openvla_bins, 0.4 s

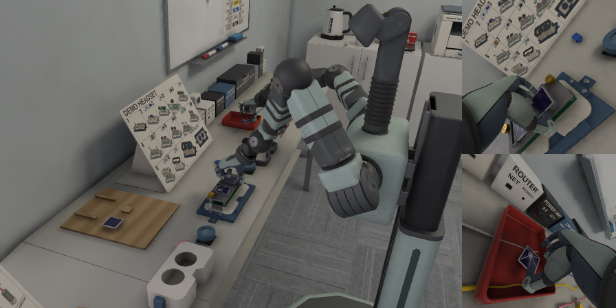R 70 -159 1868, -14 81 57, -62 -52 59, 32, tips 13 8 92, 13 70 92, 5 37 60, -9 34 53. L -4 88 1337, -3 86 51, 92 22 -31, 27, tips 14 -12 91, 13 -66 91, 6 -38 53, -8 -36 47. Base. Camera 752, 3 -88 -47

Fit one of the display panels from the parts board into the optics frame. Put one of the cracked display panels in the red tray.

128 82 95 128 126 127 103 128 128 128 128 128 128 128 128 129 128 127 129 128 126 127 128 128 128 103 128 131 129 128 125 128 128 128 128 128 128 128 128 128 128
